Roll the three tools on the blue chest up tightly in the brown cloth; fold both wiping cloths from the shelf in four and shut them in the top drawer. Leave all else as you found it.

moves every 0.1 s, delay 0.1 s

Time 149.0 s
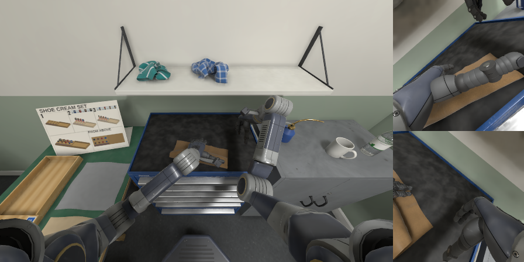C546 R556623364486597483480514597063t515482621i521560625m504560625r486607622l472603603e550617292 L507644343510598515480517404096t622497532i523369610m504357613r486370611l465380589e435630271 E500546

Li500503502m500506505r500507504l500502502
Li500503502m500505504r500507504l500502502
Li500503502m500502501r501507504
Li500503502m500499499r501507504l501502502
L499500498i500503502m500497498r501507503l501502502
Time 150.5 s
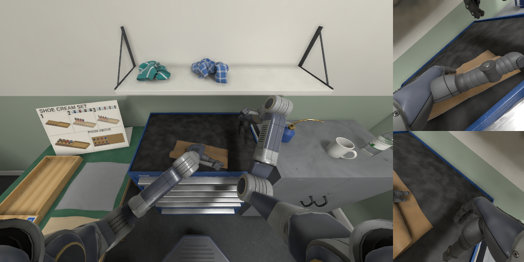C546 R556623364486597483480514597063t515482621i521560625m504560625r486607622l472603603e550617292 L507646341510598515480517404096t622497532i521383619m504364619r487393621l467391599e435631268 E500546

Li500505502m500499499l500503502
Li500505503l501504503
Li500506503l500502502
Li500504502m500497498l500503502
hold
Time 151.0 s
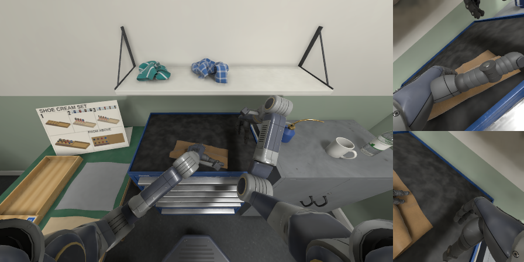C546 R556623364486597483480514597063t515482621i521560625m504560625r486607622l472603603e550617292 L507646341510598515480517404096t622497532i522391623m504364619r487393621l468396602e435631268 E500546

hold
Lm500499499
hold
hold
L499501497m500497498
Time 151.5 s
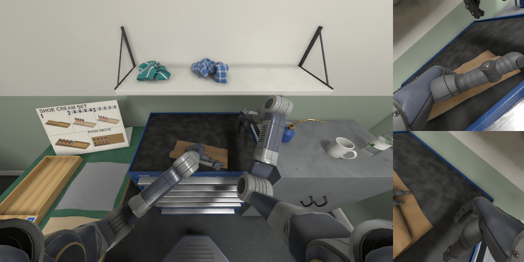C546 R556623364486597483480514597063t515482621i521560625m504560625r486607622l472603603e550617292 L507646341510598515480517404096t622497532i521396625m504364619r487393621l468397603e435631268 E500546

L499502495
L498501493m500497498
L498500492
L498500493m500501501
L498500493
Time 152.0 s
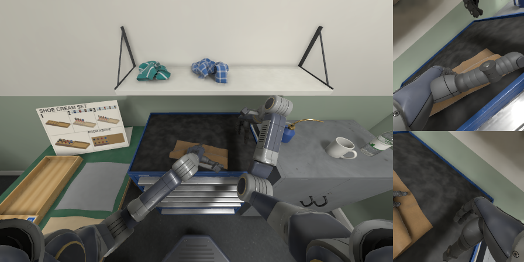C546 R556623364486597483480514597063t515482621i521560625m504560625r486607622l472603603e550617292 L506647338511598516480518404096t622497532i521395625m504361617r487393621l468397603e435632264 E500546

L498500492
L499500493
L499500495
hold
hold
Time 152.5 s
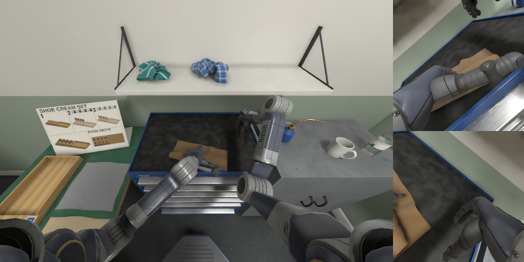C546 R556623364486597483480514597063t515482621i521560625m504560625r486607622l472603603e550617292 L506647336510598516480518404096t622497532i521395624m504362618r487393621l468397603e436633261 E500546

hold
Li501497499m501497498r499492497l498498499
Lr498492497l497498499
Li502497499r498493497l496498499
L500499499i501497499m500497498r498493497l497498499
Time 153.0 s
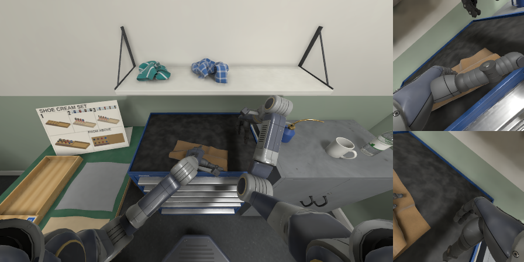C546 R556623364486597483480514597063t515482621i521560625m504560625r486607622l472603603e550617292 L506647336510598515480517404096t622497532i523392623m504361617r486385619l465395602e436633261 E500546

Li501497499r499493497l499498499
Li501497499m500497498r499493496l500498498
Li501497499m500497497r499493496l500498498
Li500497499m500497497r499493496
Li500497498r499493496l499498499
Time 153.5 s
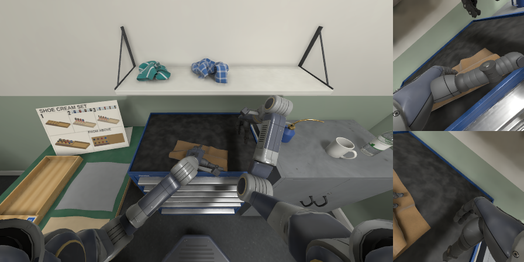C546 R556623364486597483480514597063t515482621i521560625m504560625r486607622l472603603e550617292 L506647336510598515480517404096t622497532i524388622m504359615r484374613l464395602e436633261 E500546

Li500497498m500497497r500493495
Li500497498r500493495
Li500495497r500493495l500498498
L499500498501500500500i500494497m500497497r499494495l500498498
L498501493504500499500i501494497m500497497r499494494
